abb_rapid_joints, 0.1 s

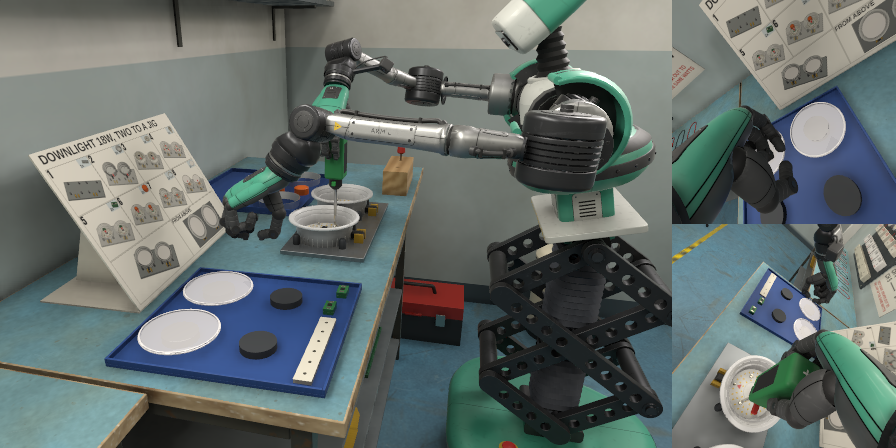R joints 105 8 -72 73 100 -74 -21, 518 142 984, -2 -1 -100, 7 100 -1, 36, tips 14 21 125, 21 71 125, 4 73 125, -12 66 121, -27 68 109. L joints 135 82 -119 94 80 -58 25, 575 477 904, 0 0 -100, -98 -18 0, 4, tips 17 -33 106, 18 -61 108, 7 -43 74, -10 -40 66, -21 -39 60. Torso joints 158. Base. Camera 263 1178 1229, 22 -91 -36, -97 -24 0
T_ROB_R: MoveAbsJ [105.3,7.9,-72.3,73.3,100.1,-73.7,-20.6], vmax, fine, tool0;
T_ROB_R: g_MoveTo 35.6;
T_ROB_R: Set_thumb [14.4,21.3,124.5];
T_ROB_R: Set_index [21.0,71.3,125.4];
T_ROB_R: Set_middle [4.0,72.6,124.9];
T_ROB_R: Set_ring [-12.2,65.7,121.3];
T_ROB_R: Set_little [-27.4,67.6,109.3];
T_ROB_L: MoveAbsJ [134.9,82.0,-118.9,93.8,79.5,-57.7,25.3], vmax, fine, tool0;
T_ROB_L: g_MoveTo 4.2;
T_ROB_L: Set_thumb [17.4,-32.9,106.4];
T_ROB_L: Set_index [17.9,-61.1,108.2];
T_ROB_L: Set_middle [6.6,-43.1,73.9];
T_ROB_L: Set_ring [-9.7,-40.3,65.7];
T_ROB_L: Set_little [-21.1,-38.7,59.5];
Set_torso [158.1];
Set_base [0.0,0.0,0.0];

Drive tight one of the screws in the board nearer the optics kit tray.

T_ROB_R: MoveAbsJ [105.5,8.0,-72.4,73.4,100.0,-73.6,-20.0], vmax, fine, tool0;
T_ROB_R: g_MoveTo 20.3;
T_ROB_R: Set_thumb [16.7,66.5,105.2];
T_ROB_R: Set_index [20.1,43.2,115.3];
T_ROB_R: Set_middle [4.4,57.1,119.4];
T_ROB_R: Set_ring [-11.2,59.2,119.3];
T_ROB_R: Set_little [-27.3,67.4,109.3];
T_ROB_L: MoveAbsJ [134.9,82.0,-118.9,93.9,79.5,-57.7,25.3], vmax, fine, tool0;
T_ROB_L: Set_thumb [17.4,-33.0,106.4];
T_ROB_L: Set_index [17.8,-60.8,108.1];
T_ROB_L: Set_middle [6.6,-43.2,74.1];
T_ROB_L: Set_ring [-9.8,-40.2,65.7];
T_ROB_L: Set_little [-20.8,-38.7,59.6];
